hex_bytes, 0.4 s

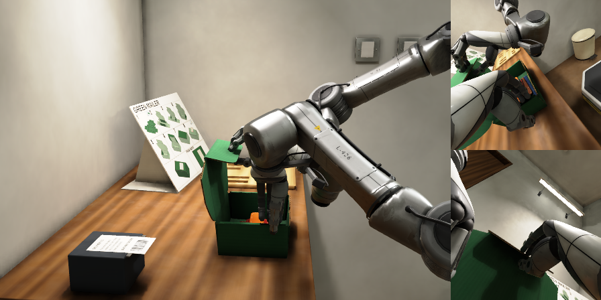R 26 262 1119, -94 32 11, -32 -95 4, 16, tips 16 36 133, 23 68 135, 7 69 135, -11 66 131. L 101 372 970, -1 100 1, -10 1 -99, 39, tips 14 -23 134, 25 -78 135, 7 -79 135, -11 -79 131. Base. Camera 463, 0 22 98, 100 1 0

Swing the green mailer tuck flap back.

8008008008008008009457E479B81080C89E7FE7F68778097FF8877F88008008008008008008DA8008008008008008007F17F680C800800800800800800
